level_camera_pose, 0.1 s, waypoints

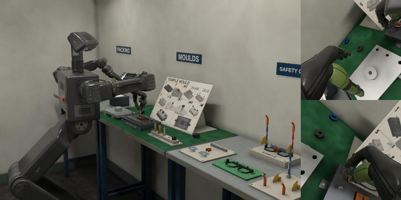R -72 516 2246, 1 100 0, 86 0 51, 3, tips 16 38 124, 24 55 125, 6 56 125, -10 43 56, -22 42 51. L -219 442 2410, -1 100 0, -98 -1 -20, 96, tips 15 12 123, 21 -104 125, 4 -106 125, -12 -107 122, -28 -104 102. Base. Camera 600, 0 20 98, 100 1 0
R482629811501600500586500551003t500500500i500500500m500500500r500500500l500500500 L445611852499600500402499480096t500500500i500500500m500500500r500500500l500500500 B500500500

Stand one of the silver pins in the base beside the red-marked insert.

R482631811500600499586501551001t501510497i499495498m500494497 L445611852499600499402499479096i500499500r500501501l501501500
